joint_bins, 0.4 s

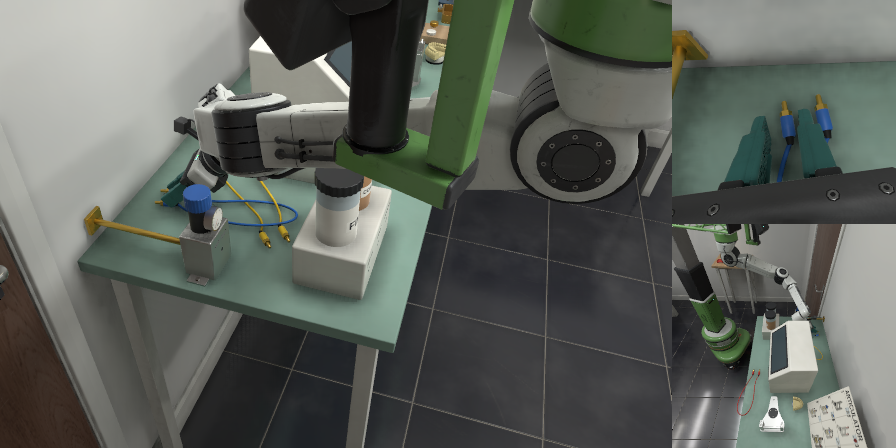R joints -16 74 108 57 -35 -62 83, 1015 -63 896, 63 34 -70, 47 -88 0, 28. Torso joints 549. Base. Camera 267 530 1644, 39 -64 -67, -83 -56 4

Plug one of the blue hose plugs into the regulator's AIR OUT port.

135 123 130 110 127 139 130 77 130 128 128 128
